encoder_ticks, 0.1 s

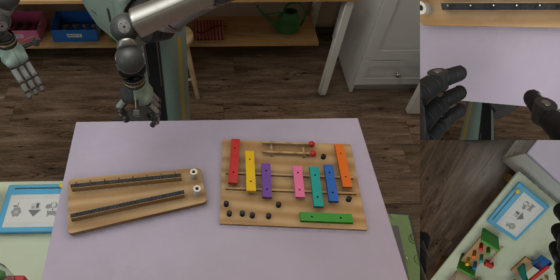R joints 131 3 -110 92 -71 41 88, 483 41 204, 0 0 -100, 0 100 0, 126, tips 0 -75 145, 23 74 147, 0 74 147, -23 74 147. L joints 20 134 -10 128 -73 42 -98, 309 454 225, -2 -1 -100, 76 -65 -1, 61, tips 0 46 145, 23 -33 147, 0 -33 147, -23 -33 147. Torso joints 590. Base. Camera 750 1221 1210, -43 -45 -79, -73 68 1
3540,2079,795,3090,1241,2510,3054,126,0,-75,145,23,74,147,0,74,147,-23,74,147,2279,3578,1939,3506,1212,2528,930,61,0,46,145,23,-33,147,0,-33,147,-23,-33,147,590,0,0,2048

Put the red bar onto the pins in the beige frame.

3541,2079,795,3090,1240,2510,3054,126,0,-75,145,23,74,147,0,74,147,-23,74,147,2301,3597,1888,3513,1231,2524,1015,49,0,36,145,23,-28,147,0,-28,147,-23,-28,147,590,0,0,2048
